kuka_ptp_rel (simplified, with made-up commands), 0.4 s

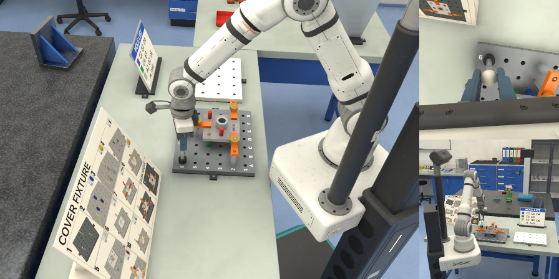R joints -62 30 111 0 40 167, 291 441 958, 0 0 -100, 97 -24 0, 24. Torso joints 543. Base. Camera -497 773 1816, 63 -34 -70, -44 -90 4

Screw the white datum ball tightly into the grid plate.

PTP_REL {A1 0.03, A2 -0.03, A3 -0.04, A4 0.09, A5 0.06, A6 -33.50}
GRIP(38.3)
